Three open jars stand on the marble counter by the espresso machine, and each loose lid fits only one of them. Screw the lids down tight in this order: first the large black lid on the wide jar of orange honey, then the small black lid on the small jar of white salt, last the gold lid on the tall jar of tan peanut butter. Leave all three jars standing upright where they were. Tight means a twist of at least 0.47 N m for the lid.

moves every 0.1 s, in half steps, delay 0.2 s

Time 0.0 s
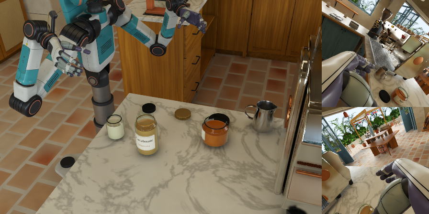C536 R429638515591542497496501400093t515490622i521603619m504605623r487605619l472601598e356695537 L532658627484530406401498517093t515510622i521397619m504395623r487394619l472399598e491717706

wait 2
R502500499
R506500498500498500500
R511502498e509504496
R515502497502496499500e515506493
R518502495501496497500e519506493
R523502495499496498500e516506492
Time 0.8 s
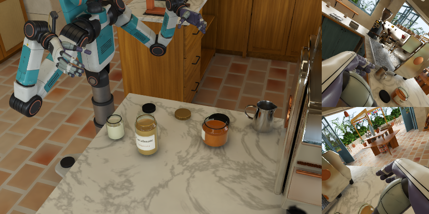C536 R430639515591542498497501400093t515490622i521603619m504605623r487605619l472601598e357695537 L532658627484530406401498517093t515510622i521397619m504395623r487394619l472399598e491717706

R528504496499494498500e519506493 L498498501
R533504496500492500500e524506489
R537504495500492500500e527506487
R543504496499492498500e530506488
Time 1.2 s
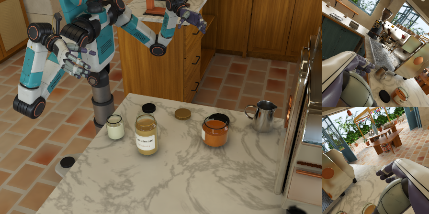C536 R435639514591541502501501400093t515490622i521603619m504605623r487605619l472601598e361697535 L532658627484530406401498517093t515510622i521397619m504395623r487394619l472399598e491717706

R546504497499490498500e534508486
R549504499499490498500e535506485
R555502500497490499500e538504485
R560502504494488499500e541502486
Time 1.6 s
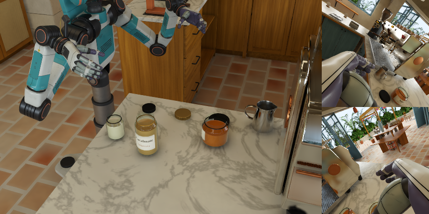C536 R445640513591541508508501400093t515490622i521603619m504605623r487605619l472601598e368698532 L532658627484530406401498517093t515510622i521397619m504395623r487394619l472399598e491717706

R562502508494488499500e544502486
R566500510496488500500e546498483
R571498514491488501500e547494484
R571500518489486502500e547494484
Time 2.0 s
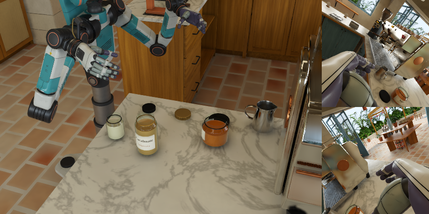C536 R458641514590541515517498401093t515490622i521603619m504605623r487605619l472601598e377698528 L532658627484530406401498517093t515510622i521397619m504395623r487394619l472399598e491717706

R572498523489486502500e549492483
R573498525489488502500e550490485
R575496528487488501500e548486486
R573498532485486503500e546484487
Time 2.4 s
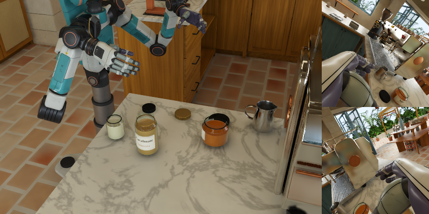C536 R474641518587544521527492404093t515490622i521603619m504605623r487605619l472601598e387696525 L532658627484530406401498517093t515510622i521397619m504395623r487394619l472399598e491717706

R572498535483486504500e546482487
R571498537481488503500e547478489
R568498540479490504500e545476488
R565500542479490504500
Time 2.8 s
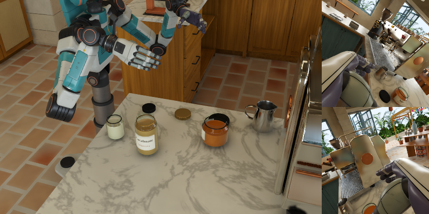C536 R490641525584549525537482409093t515490622i521603619m504605623r487605619l472601598e398692521 L532658627484530406401498517093t515510622i521397619m504395623r487394619l472399598e491717706

R564502540476488503500
R561504539474490505500e535470492
R555506538474490505500e530464491
R550508537474492505500e528466492
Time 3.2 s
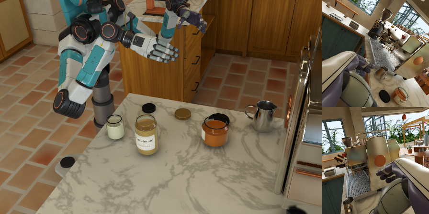C536 R505642534580556522545468417093t515490622i521603619m504605623r487605619l472601598e408686519 L532658627484530406401498517093t515510622i521397619m504395623r487394619l472399598e491717706

R548510534474492505500e526466493
R544510531474492505500e522464493
R539514527473494506500e520466494
R536514522473496506500e518466495
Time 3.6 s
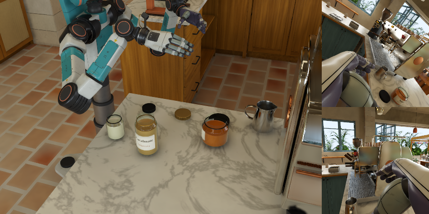C536 R517644541576563515552455428093t515490622i521603619m504605623r487605619l472601598e414679517 L532658627484530406401498517093t515510622i521397619m504395623r487394619l472399598e491717706

R534516519474496505500e514466496
R530516517474494505500e512468497
R524516511474496505500e509468496
R522516508476498503500e508468497
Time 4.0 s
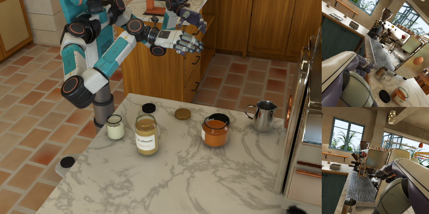C536 R525647546573568504557443440093t515490622i521603619m504605623r487605619l472601598e418671516 L532658627484530406401498517093t515510622i521397619m504395623r487394619l472399598e491717706

R519516504477498505500e505470497
R515516502477498505500e502472496
R513516499479498504500e504476500
R512514497482498505500e502476499
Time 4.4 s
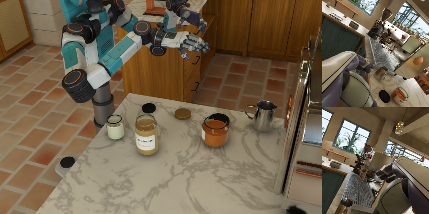C536 R530651548570571493560435453093t515490622i521603619m504605623r487605619l472601598e420664515 L532658627484530406401498517093t515510622i521397619m504395623r487394619l472399598e491717706

R509512496483498504500e503476501
R507512496483500504500e502482499
R506512494486500504500e503486501
R506510494488500503500e499488498
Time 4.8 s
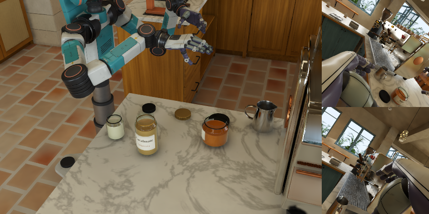C536 R533655547568571483563431464093t515490622i521603619m504605623r487605619l472601598e421659515 L532658627484530406401498517093t515510622i521397619m504395623r487394619l472399598e491717706

R503506493489500502500e496490498
R502506496492500503500
R502504496494500502500e496490498
R501504497
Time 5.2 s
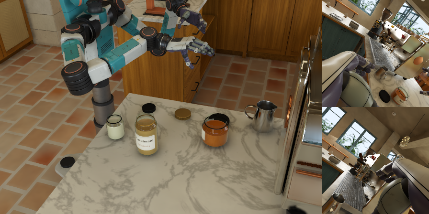C536 R534657545566571476565430471093t515490622i521603619m504605623r487605619l472601598e421656515 L532658627483530406401498517093t515510622i521397619m504395623r487394619l472399598e491717706

hold
hold
hold
R509520496496496500500 L505510482
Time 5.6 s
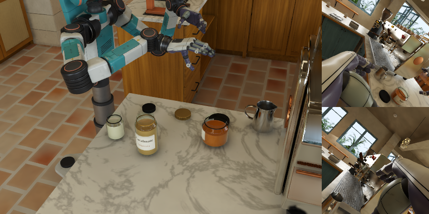C536 R535658544566571474565429473093t515490622i521603619m504605623r487605619l472601598e421655515 L532658627484530406401498517093t515510622i521397619m504395623r487394619l472399598e491717706

R521542491492492503500 L511520462497498499500
R534564486490488506500 L518532443496496500500
R543578482490488514500e518514505 L523542428496494500500
R547584481496490534500e534496509 L526548419494494499500
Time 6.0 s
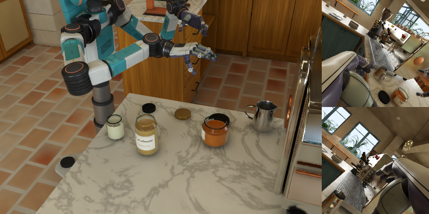C536 R538664543566571474568429479093t515490622i521603619m504605623r487605619l472602598e421657515 L534661621484529406401498516093t515510622i521397619m504395623r487394619l472398598e490718703

R547580481506494553500e556478517 L528550413493494500500
R542572485511498562500e571466526 L529554412493494500500e483512463
R537566488514502562500 L529556412493494500500e498502482
R531572492513502558500 L530556414493492500500e503498482
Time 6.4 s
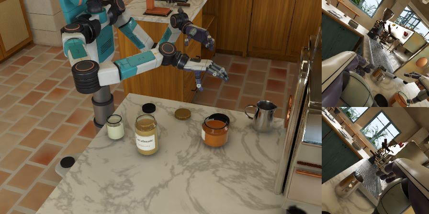C536 R548684539543587477587453484093t515490622i521603619m504605623r487605619l472602598e429657517 L540671603488525404401499512093t515510622i521397619m504395623r487394619l472398598e485723692

R525584494514502551500 L528556413493492500500e508494478
R516582495509502532500 L527558412493494500500e516488480
R508570497504500517500 L527562416494494499500e520484480
R503550498501500509500 L525566427494494499500e516486478
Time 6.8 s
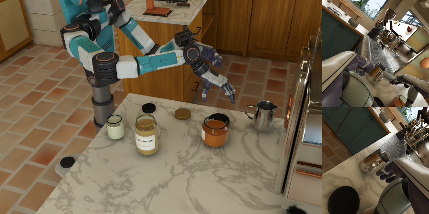C536 R553701537504599487598493480093t515490622i521603619m504605623r487605619l472602598e446653525 L546684583492520402400500508093t515510622i521397619m504395623r487394619l472398598e486723688

R502532499500500504500 L521570439496496500500e498496468
R500516500 L515566460496496500500e485506469
L508558476e482512479
L504546488
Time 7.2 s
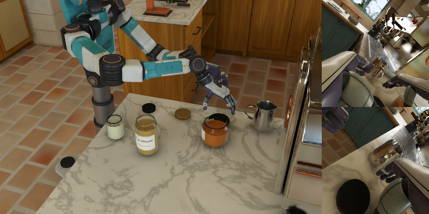C536 R553712537497599488598500480093t515490622i521603619m504605623r487605619l472602598e450657528 L551699568495517402400500505093t515510622i521397619m504395623r487394619l472398598e489720682

L503530493
L502514496
hold
hold
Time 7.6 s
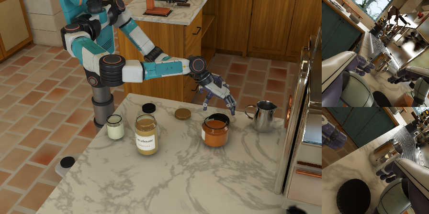C536 R553712537498599488598500480093t515490622i521603619m504605623r487605619l472602598e450657528 L553708565496516401400501504093t515510622i521397619m504395623r487394619l472398598e486722679

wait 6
Ri501500500r500493502l500499501
Ri502500500m501500500r500469502l501484506
Rm502500500r502439485l505455503
Ri502500500m502500500r503436461l508439485
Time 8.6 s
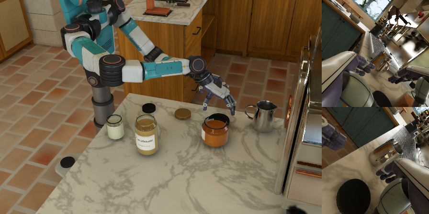C536 R553712537498599488598500480093t515490622i522603619m504605623r487602621l472601599e450657528 L553708565496516401400500504093t515510622i521397619m504395623r487394619l472398598e486722678

Rr502457457l508450470
Rr501484471l505473472 L498498501
Rr501498491l503491483
Rr501499497l502497492 L500498500
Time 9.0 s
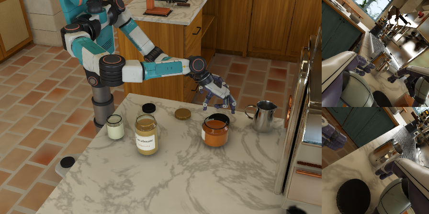C536 R553712537498599488598500480093t515490622i524603619m506605623r490533585l479538584e450657528 L553708565496516401400500504093t515510622i521397619m504395623r487394619l472398598e486722678

Rl502499496 Lt500501500i500498499
Lt500508499i500491496m500495498r500498499
Rr500500499l501500498 Lt500518493i500484491m500488493r500494497l499495497
Rr500500499 Lt501523487i500477483m500481488r500478486l498487490
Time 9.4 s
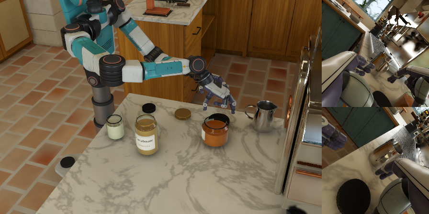C536 R553712537498599488598500480093t515490622i524603619m506605623r491531579l481533572e450657528 L553707565496516401400500504093t515510622i521396619m504395623r487394619l472398598e486722678

Rl501500499 Lt500519485m500481486r500475482l497481483
Lt498511489i500489489m500484486r500483486l497483482
Lt499504494i500495494r500495494
Li500498497r500497496l499495493
